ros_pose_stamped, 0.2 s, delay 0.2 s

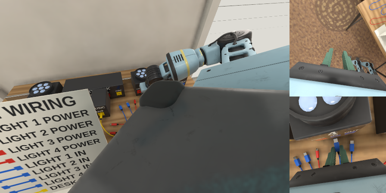R 382 -491 49, 27 -22 -94, -64 -77 0, 14. L 288 570 332, 35 0 -94, -1 -100 0, 30. Base. Head -58 48. Camera 140 -67 565, 36 -57 -74, -85 -53 0
right_pose: {position: {x: 0.3821, y: -0.4909, z: 0.0491}, orientation: {x: 0.925, y: -0.334, z: 0.168, w: 0.061}}
right_gripper: {position: 0.0139}
left_pose: {position: {x: 0.2881, y: 0.5700, z: 0.3324}, orientation: {x: -0.984, y: 0.004, z: -0.175, w: 0.002}}
left_gripper: {position: 0.0303}
base: {forward: 0.0000, left: 0.0000, turn_left: 0.000}
head: {pan: -1.011, tilt: 0.838}

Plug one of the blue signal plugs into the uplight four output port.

right_pose: {position: {x: 0.3911, y: -0.4975, z: 0.0451}, orientation: {x: 0.925, y: -0.334, z: 0.168, w: 0.061}}
right_gripper: {position: 0.0000}
left_pose: {position: {x: 0.2880, y: 0.5701, z: 0.3324}, orientation: {x: -0.984, y: 0.003, z: -0.175, w: 0.002}}
base: {forward: -0.0001, left: 0.0001, turn_left: 0.000}
